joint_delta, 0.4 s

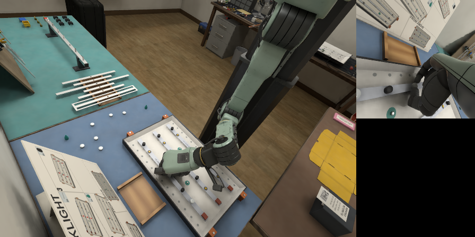R joints -17 -8 124 -41 -102 46, 443 -25 819, -12 -18 -98, 69 -72 5, 5, tips 22 38 129, 25 71 131, 8 52 84, -13 49 75. Torso joints 622. Base. Camera 775 105 1469, -63 -32 -70, -63 74 23

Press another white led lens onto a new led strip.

R510511518503485477507t500496500i499507500m500500504r500499504 B500500500
